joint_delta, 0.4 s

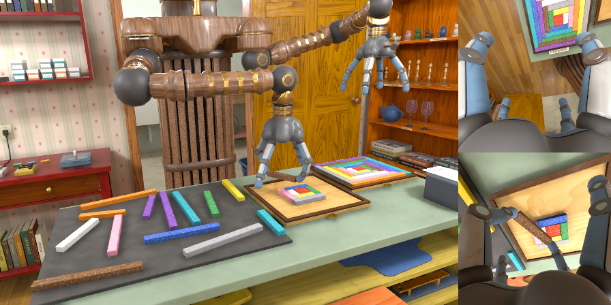R joints 14 83 -90 97 84 -91 52, 614 97 76, -1 0 -100, 86 52 -1, 99, tips 0 -59 179, 127 0 171, 0 59 179, -127 0 172. L joints 97 103 -76 118 108 -96 148, 465 553 297, 0 0 -100, 57 -82 0, 195, tips 0 110 179, 110 0 179, 0 -110 179, -110 0 179. Torso joints 317. Camera 1461 -349 418, -91 30 -27, 32 95 -4

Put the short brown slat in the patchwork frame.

R410490516374482501628485t500505499i500500500m500493499r500500500 L500500501500501500500500
